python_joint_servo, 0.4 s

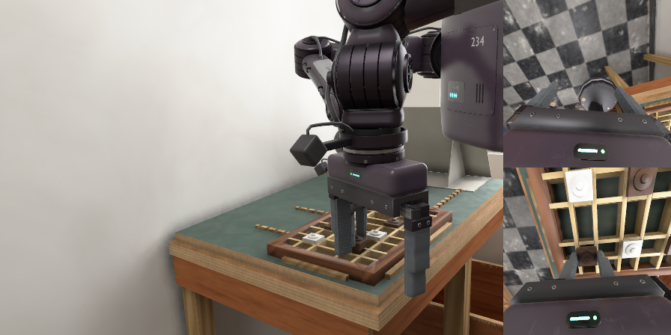R joints 95 23 -114 117 -68 -5 52, 349 -57 84, 0 0 -100, -76 -65 0, 37. L joints 137 56 -142 99 -75 22 142, 477 374 236, 0 0 -100, 31 -95 0, 110. Torso joints 757. Base. Camera 655 824 462, -10 -97 -22, -99 12 -8
right.servo_j([1.664, 0.394, -1.986, 2.044, -1.191, -0.094, 0.908])
right.gripper.move(0.037)
left.servo_j([2.386, 0.979, -2.482, 1.728, -1.316, 0.384, 2.487])
left.gripper.move(0.110)
torso.move(0.757)
base.move(0.000, 0.000, 0.000)

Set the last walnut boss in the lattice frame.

right.servo_j([1.647, 0.388, -1.998, 2.028, -1.179, -0.110, 0.897])
right.gripper.move(0.027)
